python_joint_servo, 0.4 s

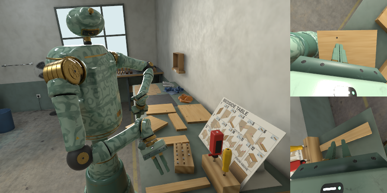R joints 14 24 -47 108 24 -120 -7, 405 -230 909, 48 -45 -75, -87 -17 -46, 19. L joints 73 45 -127 126 91 -96 69, 187 269 906, -26 33 -91, 79 61 0, 0. Torso joints 462. Base. Camera 448 -790 1443, -17 93 -32, 98 16 -7
right.servo_j([0.236, 0.424, -0.827, 1.882, 0.419, -2.096, -0.121])
right.gripper.move(0.019)
left.servo_j([1.278, 0.786, -2.212, 2.201, 1.593, -1.677, 1.202])
left.gripper.move(0.000)
torso.move(0.462)
base.move(0.000, 0.000, 0.000)

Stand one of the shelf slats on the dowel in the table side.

right.servo_j([0.471, 0.104, -0.722, 1.549, 0.772, -2.375, -0.431])
left.servo_j([1.277, 0.785, -2.212, 2.200, 1.592, -1.676, 1.202])
left.gripper.move(0.005)
